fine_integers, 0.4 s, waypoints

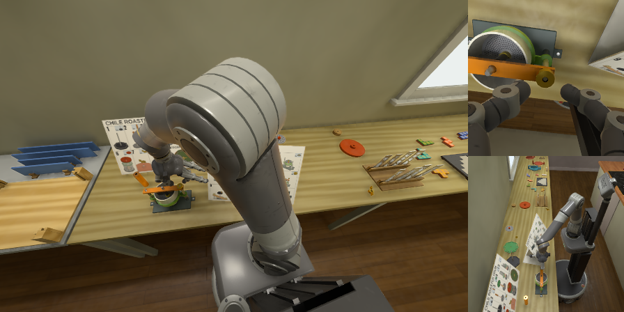R 416 283 208, 0 1 -100, -7 -100 -1, 35, tips 0 -31 176, 30 125 157, 0 28 178, -30 125 157. Base. Head -16 52. Camera 12 136 826, 60 -17 -78, -28 -96 0
41586,28311,20773,-31334,1144,-8,3510,0,-3070,17598,3034,12467,15706,0,2770,17788,-3034,12468,15694,0,0,0,-2817,8997

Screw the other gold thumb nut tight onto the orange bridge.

41633,28267,23095,-31381,1086,-30,3485,0,-2985,17571,3034,12419,15723,0,2654,17777,-3034,12421,15738,20,0,-2,-2804,8991
